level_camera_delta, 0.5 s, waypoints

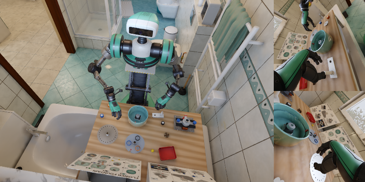R -129 1118 565, -9 94 -33, 61 -21 -77, 32, tips 15 23 125, 24 71 126, 6 71 126, -10 41 66, -21 40 59. L 235 1106 641, 9 96 -27, 95 0 32, 32, tips 15 -23 124, 24 -70 125, 6 -70 125, -10 -40 66, -21 -39 59. Base. Camera 1220, 3 81 59, 100 -3 0

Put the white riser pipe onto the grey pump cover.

R500501500500500500499t500500500i500499500l499500500 L514512500499500499500t500500500i500500500m500500500r500500500l500500500 B500500500
